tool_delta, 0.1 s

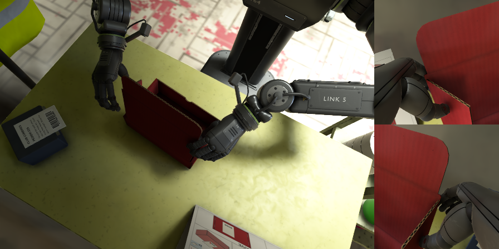R -114 551 262, 28 82 -50, -40 -37 -84, 53, tips 12 8 105, 18 73 106, 3 73 105, -11 73 102, -23 75 92. L 61 545 152, -59 81 -3, 47 37 80, 22, tips 11 -20 105, 18 -55 105, 4 -54 105, -10 -49 102, -23 -51 92. Base. Camera 730, 7 94 34, 100 -8 0

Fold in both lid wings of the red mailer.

R510501506499504501504t502497500i500501500m500500500r500500499l500500500 L500500500500500500498t502498499i500502499m500500500r500500500l500500500 B500500500
